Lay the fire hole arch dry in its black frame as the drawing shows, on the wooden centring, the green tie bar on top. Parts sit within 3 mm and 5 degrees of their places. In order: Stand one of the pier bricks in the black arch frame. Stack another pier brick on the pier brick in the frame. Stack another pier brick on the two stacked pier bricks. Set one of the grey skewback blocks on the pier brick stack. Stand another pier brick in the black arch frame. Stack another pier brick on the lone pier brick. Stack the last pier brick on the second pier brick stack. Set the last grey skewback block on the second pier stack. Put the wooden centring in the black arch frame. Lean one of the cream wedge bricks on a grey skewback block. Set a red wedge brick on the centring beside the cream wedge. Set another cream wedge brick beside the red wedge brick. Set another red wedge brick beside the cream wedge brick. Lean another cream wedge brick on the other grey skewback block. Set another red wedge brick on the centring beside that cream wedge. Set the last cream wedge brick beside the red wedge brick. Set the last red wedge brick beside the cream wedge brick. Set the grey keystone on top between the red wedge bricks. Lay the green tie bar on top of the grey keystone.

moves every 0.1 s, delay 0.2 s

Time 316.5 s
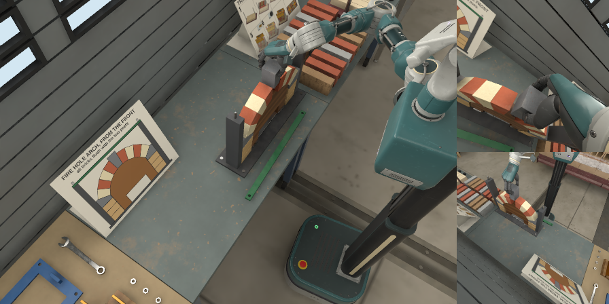C559 R533750486499600500418500557050t516515624i524580625m507580625r490543556l478542551e623720516

hold
R499505499
R498512500500500499500
R499517500
R500516499
R501514498
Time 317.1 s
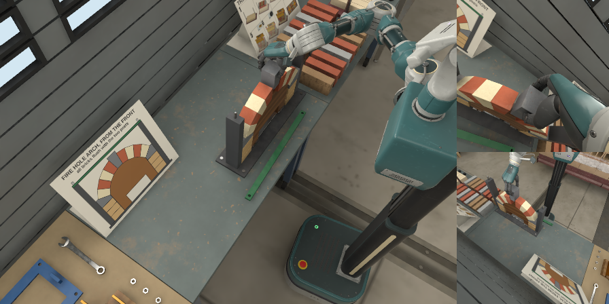C559 R533754487500600500418501557050t516515624i524580625m507580625r490543556l478542551e623721515

R501510498
R500505498e502499500
hold
hold
hold
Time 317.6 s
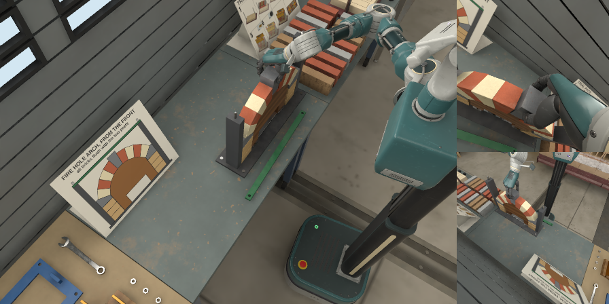C559 R533760487500600500418501557050t516515624i524580625m507580625r490543556l478542551e624722515

hold
R501500498t505539488m498480495
R501502498
R501504498
R501503498
R501503498
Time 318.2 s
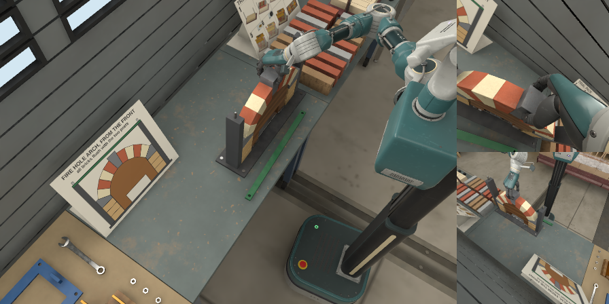C559 R533761487501600500418501557050t518515624i524580625m506579625r490543556l478542551e624723515

R500503498
R500504498t502539488m500482494
R500504498
R501503498
R501503498
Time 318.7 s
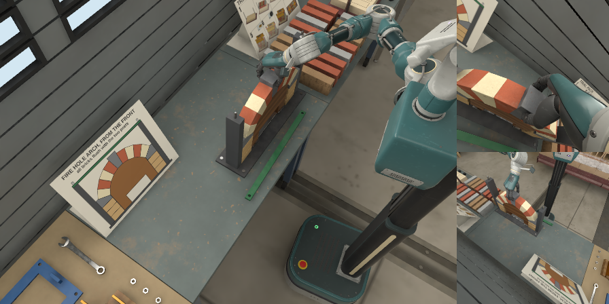C559 R533764487501600500418501557050t517515624i524580625m506579625r490543556l478542551e624724515

R501503498
R501504498
hold
hold
R500498499500500500500t502539488
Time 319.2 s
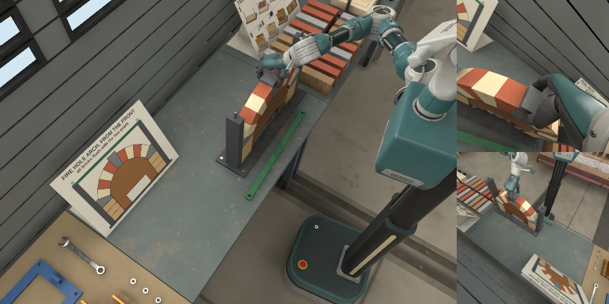C559 R533765487500600500418500557050t517515624i524580625m506580625r490543556l478542551e624725515

hold
R500499499
hold
hold
R501498498
hold
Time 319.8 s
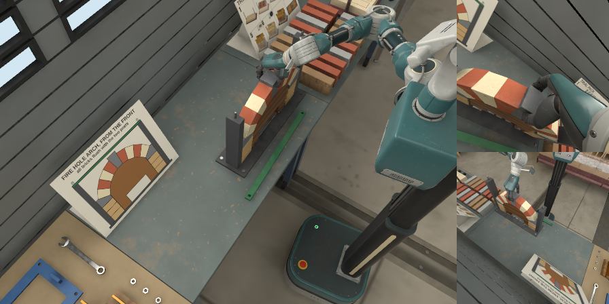C559 R533765487500600500418500557050t516515624i524580625m506580625r490543556l478542551e624725515

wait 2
R501499498t501530493i499484498m500486497
Rt500510499i500495500m500495499
Rt500499500i500501500m500501500
Rt500499500i500501500
Rt500499500i500502500m500501500
Rt500498500i500502500m500502500
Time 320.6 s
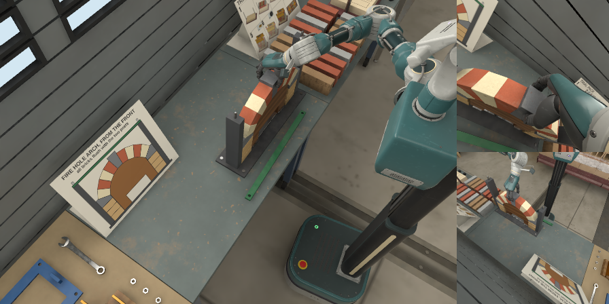C559 R533765487500600500418500557054t516513624i524582625m507582625r490543556l478542551e625724515

Rt500494500i500505500m500505500r500499501l500499501
R500500499t500489500i500510500m500511500r501497503l500500503
Rt499492500i500508500m500508500r500498506l501498505
Rt499496500i500503500m500503500r500499504l500499503
Rt499500500i499498500r500500503l501498505
Rr500500502
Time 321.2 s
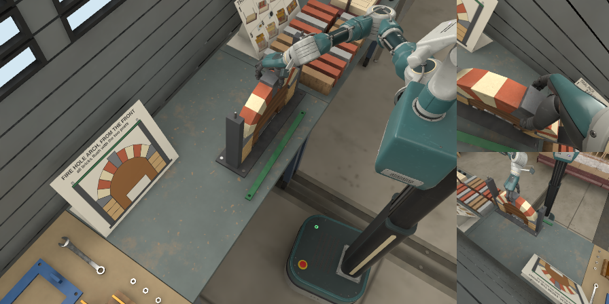C559 R533765487500600500418500557073t515503625i524591625m507591626r490540561l478540555e625725515

Rt500501500r500500502l501499503
Rr500500502l500500502
Rr500500502
Rr500500502
R501495497t500505500i500495500m500494500r500500502
R502487495t500510500i500489500m500489500
R503476489t500511500i500489500m500488500
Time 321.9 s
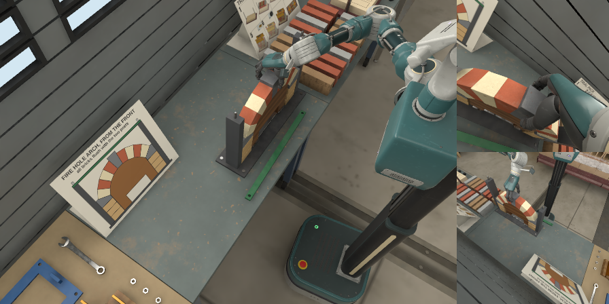C559 R533765487500600500418500557070t515504625i523589626m507590626r490540565l478539559e624724515

R504467480t500511500i500489500m500488500
R507467467t500501500i501500500m500499500
R509474454t501511498i500496499m499495498r500500499l501500499
R511490447500499499500t502527493i499486497m499486495r500500497l501500497
R512505445500496500500t499500500i500497500m500497500r500500501l501500500e471508490
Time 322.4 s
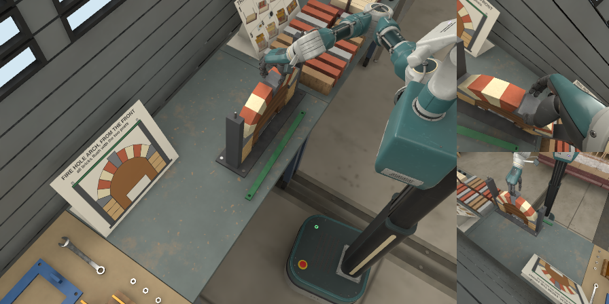C559 R535752478500600500418500557047t515516625i524577626m507577626r490540566l478539560e616722514

R512521449500494500500t499497501i500498500m500499501l500500501e478512491
R512533455499494500500i501504501r500500502
R511543464499496500500
R510550474499497500500
R509555483500499500500
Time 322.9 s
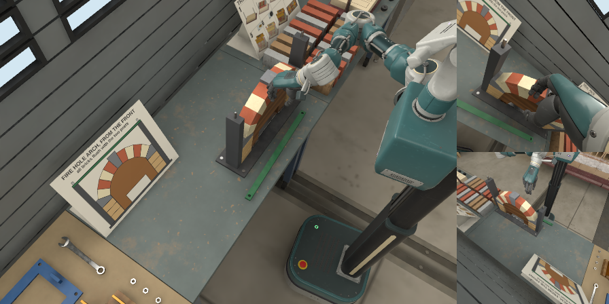C559 R540760453500600499414500551035t515522624i524572625m506572625r490540566l479539559e605730508

R507557491500501500500
R506557495501503500500e512524493
R505557499501504500500e513520494
R504558501e514518495
R504558504
